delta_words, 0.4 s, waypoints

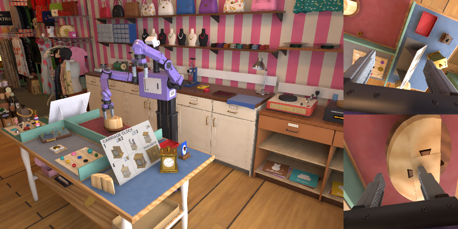R -572 775 2074, 0 100 0, 64 0 77, 65. L -239 367 1832, 0 100 0, 86 0 -51, 94. Base. Camera 934, -1 35 94, 100 2 0

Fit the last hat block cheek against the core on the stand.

R left 1 up 8 away 1 tipaway 0 L right 0 B500500500
